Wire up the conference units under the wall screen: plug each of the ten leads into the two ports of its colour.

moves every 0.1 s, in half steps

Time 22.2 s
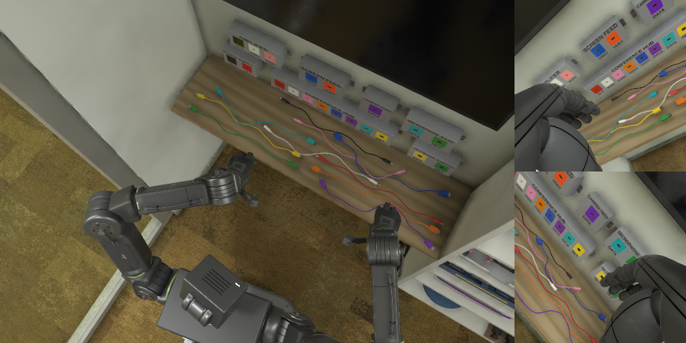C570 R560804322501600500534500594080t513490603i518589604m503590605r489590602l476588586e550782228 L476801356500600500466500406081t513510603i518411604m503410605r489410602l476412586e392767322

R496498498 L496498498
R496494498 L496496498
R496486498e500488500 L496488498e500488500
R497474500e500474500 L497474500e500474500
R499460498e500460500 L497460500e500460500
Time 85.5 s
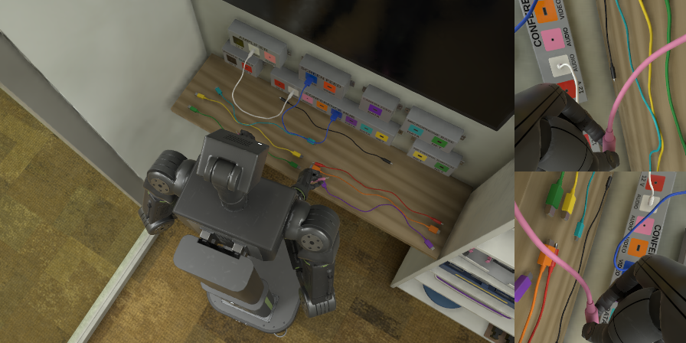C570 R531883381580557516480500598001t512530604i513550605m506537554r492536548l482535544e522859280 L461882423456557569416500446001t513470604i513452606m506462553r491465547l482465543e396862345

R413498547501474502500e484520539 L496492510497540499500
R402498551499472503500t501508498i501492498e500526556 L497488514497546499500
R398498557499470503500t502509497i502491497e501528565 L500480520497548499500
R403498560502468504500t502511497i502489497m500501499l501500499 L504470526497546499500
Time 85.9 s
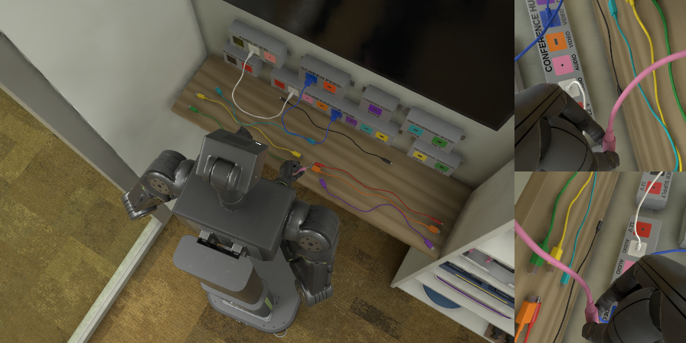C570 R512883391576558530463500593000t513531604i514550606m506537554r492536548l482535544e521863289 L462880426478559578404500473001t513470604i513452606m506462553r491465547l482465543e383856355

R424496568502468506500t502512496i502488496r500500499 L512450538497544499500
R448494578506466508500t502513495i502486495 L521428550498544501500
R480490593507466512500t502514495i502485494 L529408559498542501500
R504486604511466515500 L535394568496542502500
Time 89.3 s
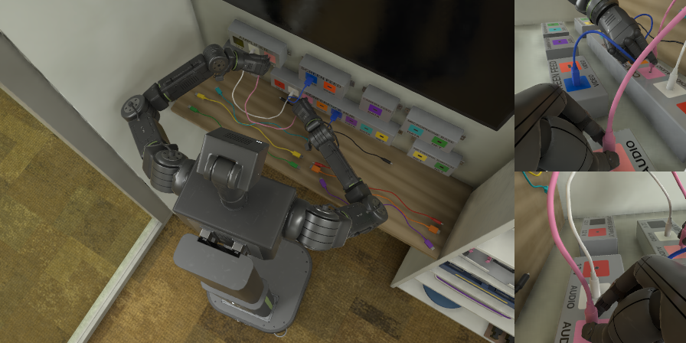C570 R519877450519566572420468551001t512530604i513550606m506537555r492536548l482534544e563852341 L487839470541564565416500554001t513470604i513452606m506462553r491465547l482465543e388824418

R507500506 L507500506
R508500510 L508500508
L507500506
Ri501492498
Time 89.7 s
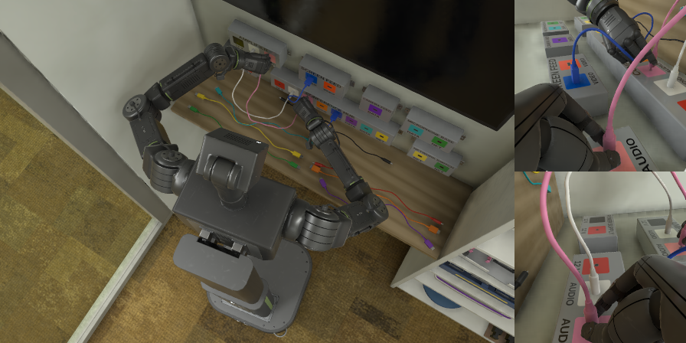C570 R519877451519566572420468551001t513530604i513550606m506537555r492536548l482534544e563851342 L487839471541564565416500554001t514470604i513452606m506462553r491465547l482465543e390824419

Rt501510497i502490497m500501499
Rt501511496i502489496r500500499l500501499
Rt501513496i502487495
R505500502t501517494i502483493 Lt500481492i503520491r500499500
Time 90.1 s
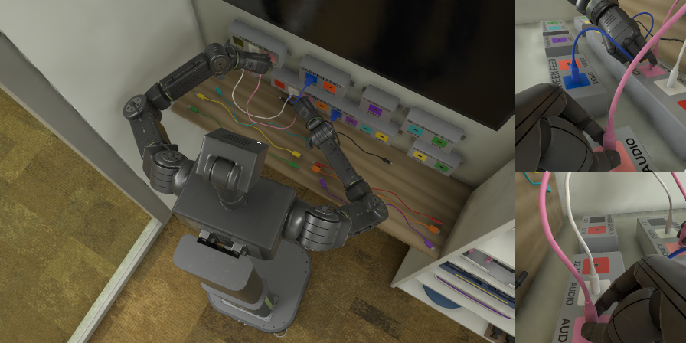C570 R519877451519566572420468551001t513530604i513549605m506538554r492536548l481535543e563851342 L488839472541564565416500554000t514470604i514452606m506462553r491465547l482465543e390824419

R509500505t503526488i505475487 L503500507t502472486i506529484
R513500510t503530485i506471484 L505500513t502470484i506531482
R514502514m500500499 L510500518i504532482
R517502515 L512500519t503471485i506532482
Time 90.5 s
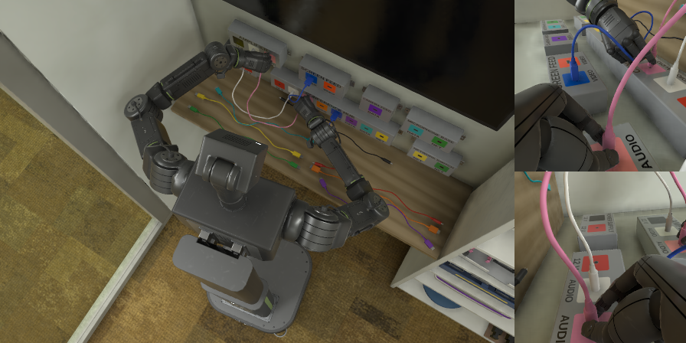C570 R520877452519566572420468551000t514531604i514549605m506538553r492536547l481535543e564850343 L488840473541565565416500554000t514469604i514451606m506462553r491464547l482465543e391824419

R518502518 L515502522
R522502521 L517504525
R520506522500500500500 L517504525
R518506517500498500500 L515504520500496500500
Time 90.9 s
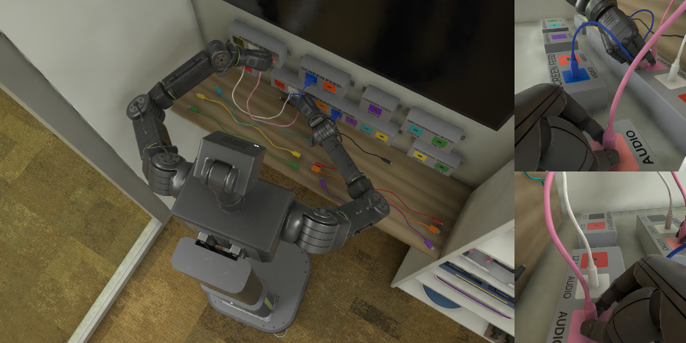C570 R521877454518566573420467550000t515531604i514549605m506538553r492536547l481535543e565848345 L488839474541565564416500554000t515469604i514452606m506462553r491464547l482465543e394824420

R510504509 L508502510
R506502504t502529485 L504500505t501478490i504526487
R505502502t500521490i503479490m500500502r500500501l500499501 L503500503t500492497i501509497
R505502502500500500500t499504497i501495497m499500504r500498503l500499503 Lt500501500i500499500
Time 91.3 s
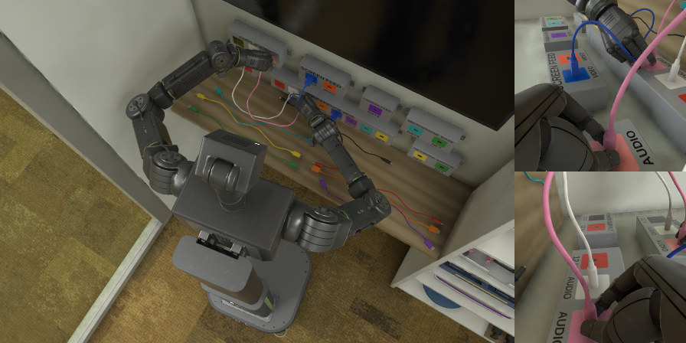C570 R521877453518566573419467549000t515531604i515550605m506538554r492536548l481535544e566848345 L488839474540565565415500553001t514470604i514451606m506462553r491464547l482465543e393824420

Rt498491500i499507500m499498507r500498507l501499504
Rt497489500i498508500m500499507l501498505 Lt500501500i499498500
R504500500500502500500t498489501i498508501m500499504l501499504 Lt500502500i500498500
Rt499494500i499504500m500500502r500500502l500499502 Lt499505500i499493499m500500501r500501501l500501501
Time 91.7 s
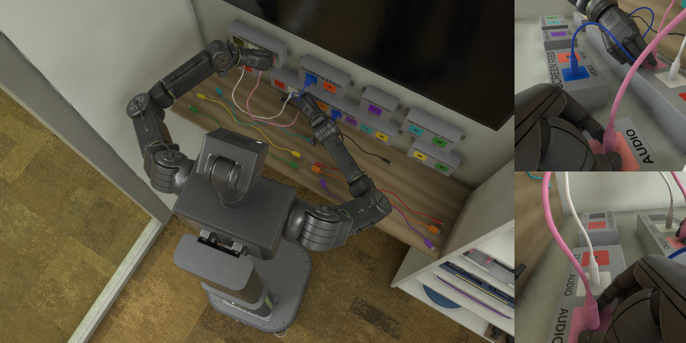C570 R522877454518566573419468550013t513521604i513558605m505536561r492534554l482533549e566848345 L489840475540565565415500553004t515473604i514450606m506462553r491464547l482465543e392824420

Rt499497501m500500502l500500501 Lt499510500i499489499m500501504r500500503l500500502
Ri500499500r500500501l500500501 Lt498508500i498489499r500502505l500501503
L501498497t498503500i498490499m500501506r500501503l501502505
R500498496t500498500i500501500m500501500 L500498496t499501500i498492499m500500505r500502503
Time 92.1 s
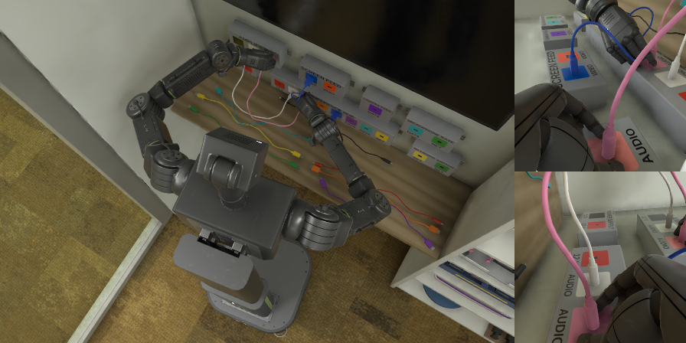C570 R522877454518566573420468550014t512520605i513558605m505536562r492534555l482533550e565848345 L489840475540565565415500553016t513480604i513440604m506464559r491466552l482467547e392824420

R499496492502502499500 L497494493m500500505r500501503l500500502
R495492483 L493490488t500495499i501503500r500500503l500500502
R488484466506508498500 L484484476502496499500t500487497i502514499m500500499r500499500l501500500
R487478447508512494500t500501500 L473480466506494498500t501479494i503522496m500500497r500500498l501500498
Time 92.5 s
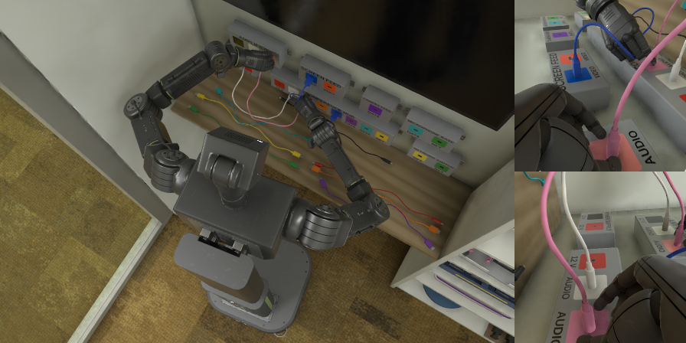C570 R521876451521565573421467551017t512518605i513559605m505537562r492534555l482533550e564851342 L487838473539564566414500551006t513472603i513445604m506464561r491466554l482467549e390824419

R485478422511518491500 L461478453510492494500t500505501i500498501m500500501r500500501l500500501
R485480400512524488500 L449480445518490490500t499512503i499492502
R482486384514528486500m499500501 L441488440525486487500m500500502l500500501
R481492376509530481500 L437498437531484485500r500500501l500500501
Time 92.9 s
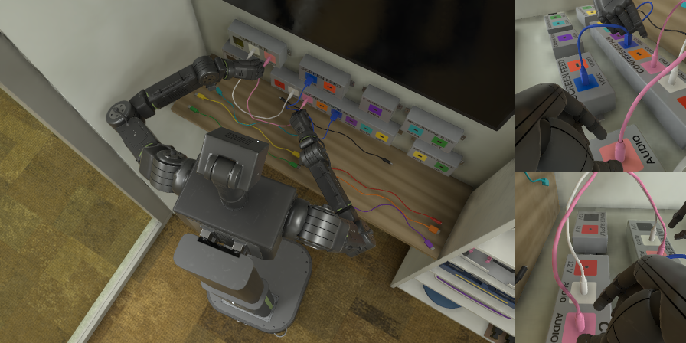C570 R518873434535558574426469559016t512519605i513559605m505537563r492534555l482533550e554861324 L478835464537554575411499545014t512479605i513442605m506464562r491466555l482467550e378821412

R474498374503532477500 L438514435531482485500
R467502377497534473500 L444530432525482487500
R459506381490534472500m500500499 L450552432516478491500e452536411
R455508387487534469500e378500403 L454570430507474497500e471566399
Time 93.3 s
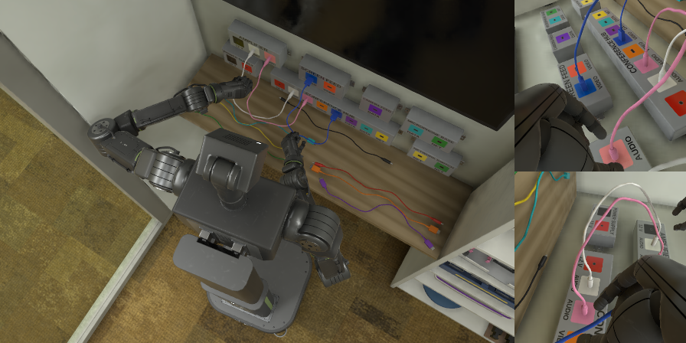C570 R513873412557552564435481573016t512520605i513559605m505537563r492534555l482533550e535866303 L468841453531540586406501534016t512481605i513441605m506464562r491466555l482467550e365821398

R461510391483534470500e404490421 L453588433500468500500
R472512397483536475500t500497500i499503500e427482433 L453596433496464502500
R497518408485538485500t500492500i499508500e462484451 L453602433494462502500
R521526420489540494500t500490500i500510500e481484460 L457602433493462503500
